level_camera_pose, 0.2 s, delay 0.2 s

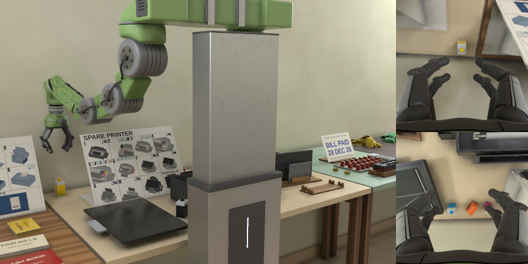R 121 349 1933, 0 100 0, -83 0 -56, 99, tips 19 -58 146, 18 58 146, -18 57 147, -18 -57 146. L -574 366 1704, -5 100 7, -81 0 -59, 48, tips 18 32 146, 18 -32 147, -18 -32 146, -18 32 146. Base. Camera 567, 0 17 99, 100 0 0
R530587733500600500417500444099t500500500i500500500m500500500r500500500 L356591676495600507419500441048t500500500i500500500m500500500r500500500 B500500500

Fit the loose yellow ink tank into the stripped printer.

Rt500499500 L356610677494600508419500441048
